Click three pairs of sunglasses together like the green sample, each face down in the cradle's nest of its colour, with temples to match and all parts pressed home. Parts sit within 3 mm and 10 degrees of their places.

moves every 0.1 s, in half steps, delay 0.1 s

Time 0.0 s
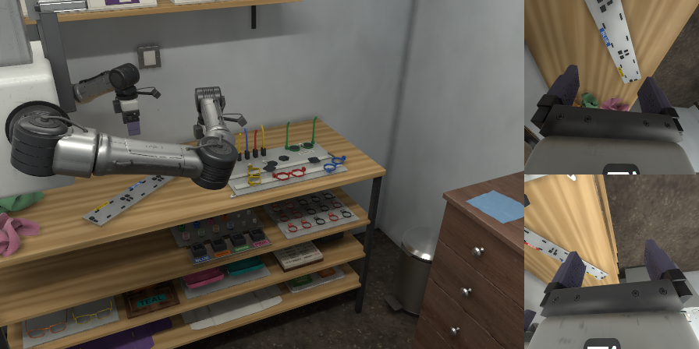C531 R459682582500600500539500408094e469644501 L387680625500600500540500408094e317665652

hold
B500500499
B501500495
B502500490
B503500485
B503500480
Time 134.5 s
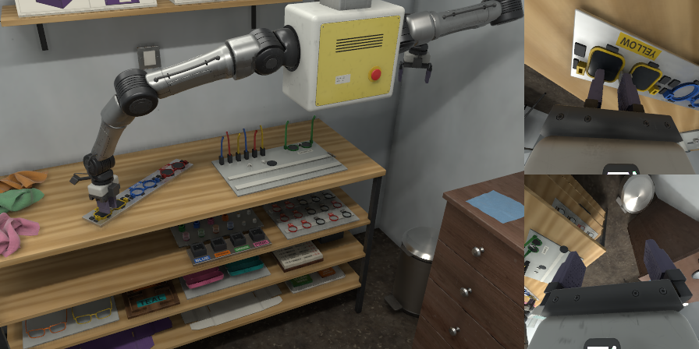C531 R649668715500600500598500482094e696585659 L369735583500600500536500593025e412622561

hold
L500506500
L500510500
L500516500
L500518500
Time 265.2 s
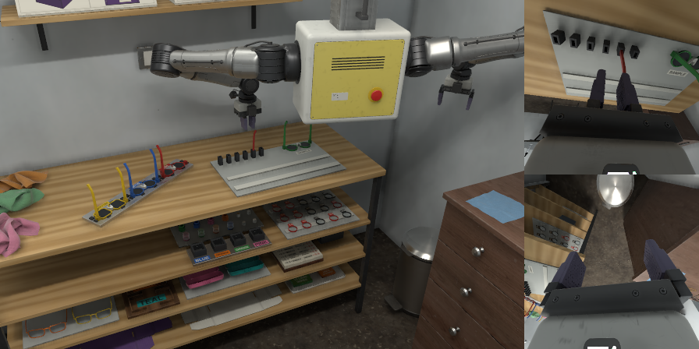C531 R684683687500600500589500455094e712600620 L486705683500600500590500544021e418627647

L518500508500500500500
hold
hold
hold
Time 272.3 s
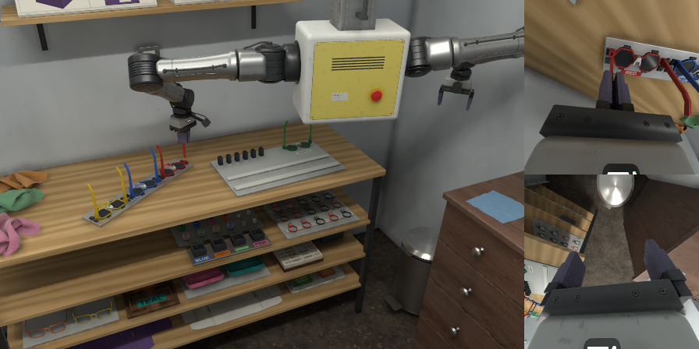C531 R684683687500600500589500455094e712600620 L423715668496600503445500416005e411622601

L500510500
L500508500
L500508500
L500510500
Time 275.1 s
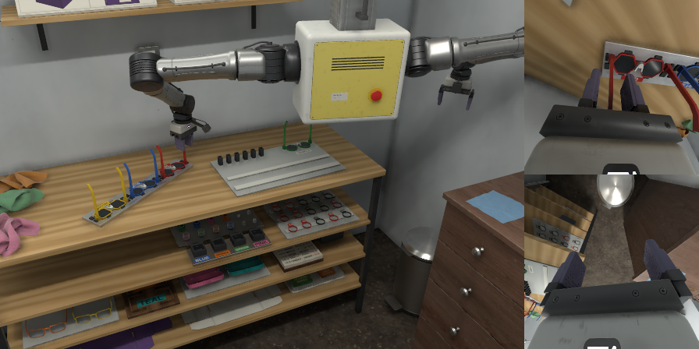C531 R684683687500600500589500455094e712600620 L423720668496600503445500416039e410623604

L501500498500500500540
L500500500500500500540
L500500500500500500533
hold
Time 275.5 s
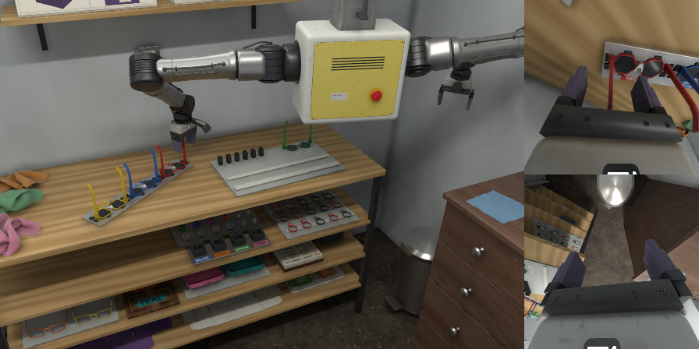C531 R684683687500600500589500455094e712600620 L423720668496600503445500416075e410623604

hold
hold
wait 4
L500496500
L500488500
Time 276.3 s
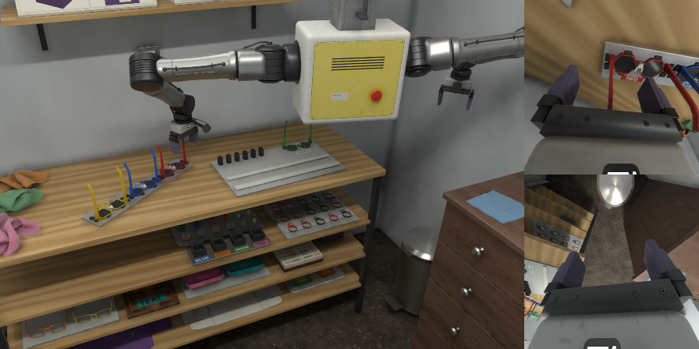C531 R684683687500600500589500455094e712600620 L423720668496600503445500416094e410623604

L500472500
L500454500
L501440503
L503430508
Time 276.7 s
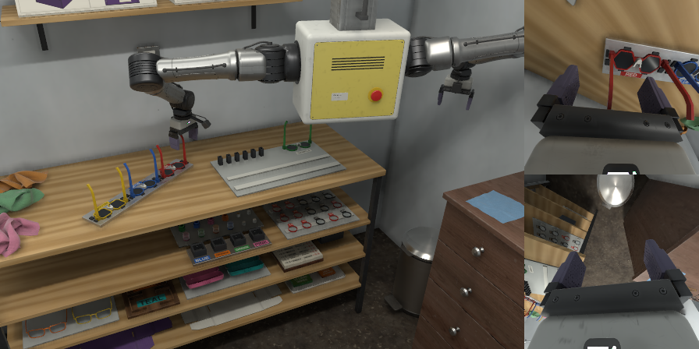C531 R684683687500600500589500455094e712600620 L423714668496600503445500416094e411622600

L509424515
L516422524
L520426530
L519434532
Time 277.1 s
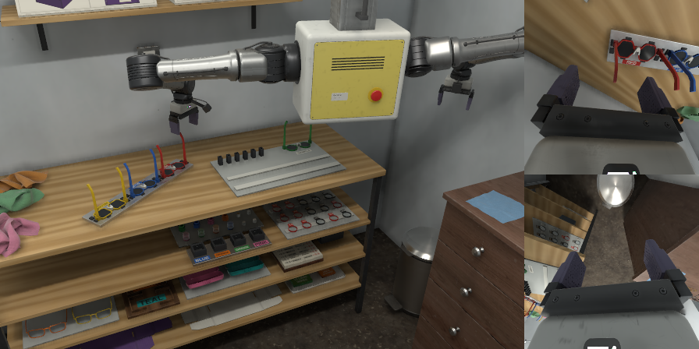C531 R684683687500600500589500455094e712600620 L425698670496600503445500416094e411620596

L516450524
L511468516
L505484509
hold
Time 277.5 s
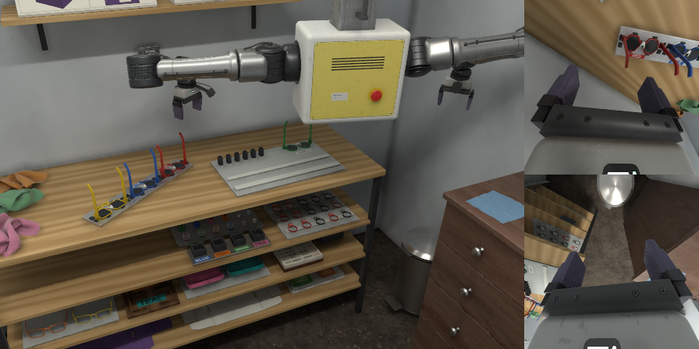C531 R684683687500600500589500455094e712600620 L428687676496600503445500416094e411620598

hold
L500500500
hold
hold
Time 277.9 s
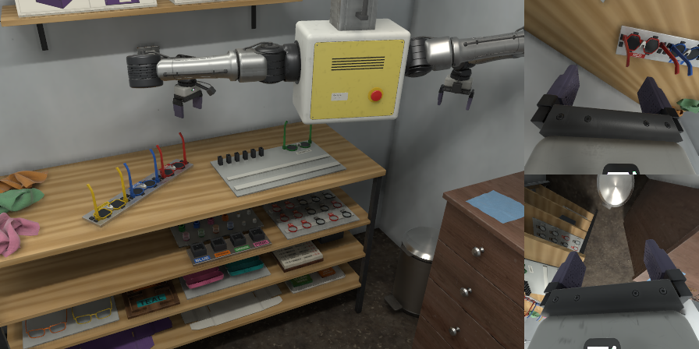C531 R684683687500600500589500455094e712600620 L428687676496600503445500416094e411620598

hold
hold
hold
hold
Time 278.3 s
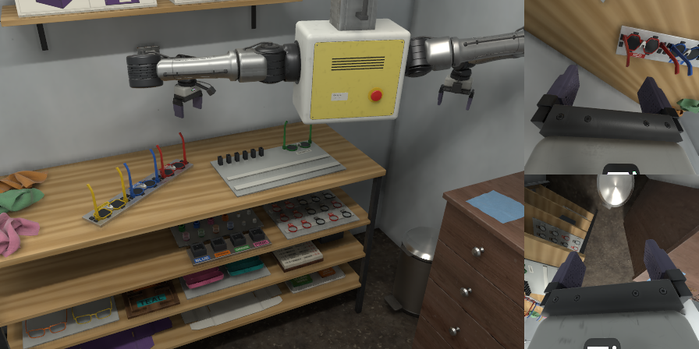C531 R684683687500600500589500455094e712600620 L428686676496600503445500416094e411620598

hold
hold
hold
hold
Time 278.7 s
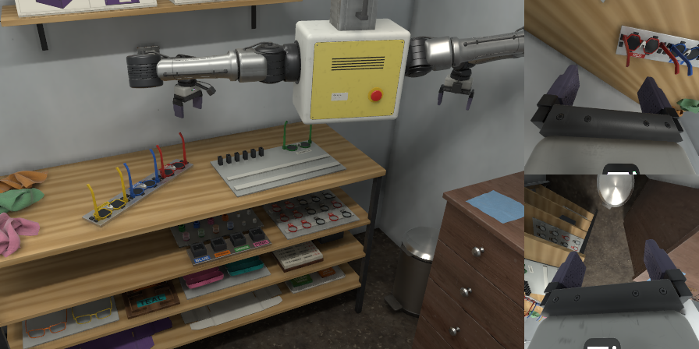C531 R684683687500600500589500455094e712600620 L428686676496600503445500416094e411620598

done
